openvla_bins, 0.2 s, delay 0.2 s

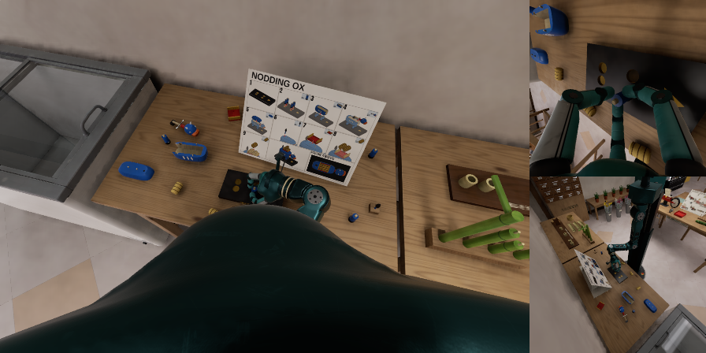R -35 41 754, -54 14 83, 63 72 29, 16, tips 0 -15 150, 15 8 151, -16 9 151. Base. Head -5 63. Camera 742, 0 -45 -89

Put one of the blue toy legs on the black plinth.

128 128 129 128 128 128 2 128 128 128 129 128 129 127 128 128 128 128 128 128 128
